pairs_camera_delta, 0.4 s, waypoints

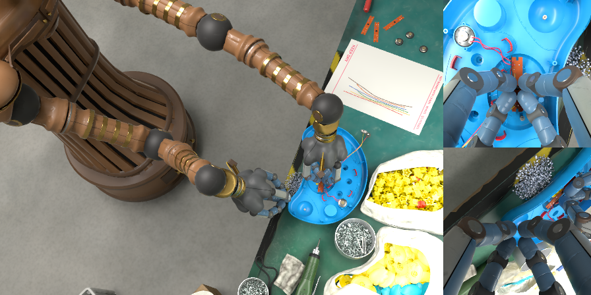R 175 150 1371, 72 24 65, 68 -7 -73, 10, tips 0 -15 179, 15 0 179, 0 15 179, -15 0 179. L 306 88 1414, 11 67 74, -85 45 -28, 10, tips 0 16 176, 14 0 175, 0 -14 175, -14 0 175. Camera 2180, -15 -34 -93

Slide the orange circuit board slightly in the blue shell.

R: grip=-1 thumb thumb_x=+0 thumb_y=+0 thumb_z=+0 index index_x=+0 index_y=+0 index_z=-1 middle middle_x=+0 middle_y=+0 middle_z=+0 ring ring_x=+0 ring_y=+0 ring_z=+0 | L: position x=-2 y=-2 z=+0 grip=+11 thumb thumb_x=+0 thumb_y=+5 thumb_z=+3 index index_x=+7 index_y=+0 index_z=+4 middle middle_x=+0 middle_y=-6 middle_z=+4 ring ring_x=-7 ring_y=+0 ring_z=+4
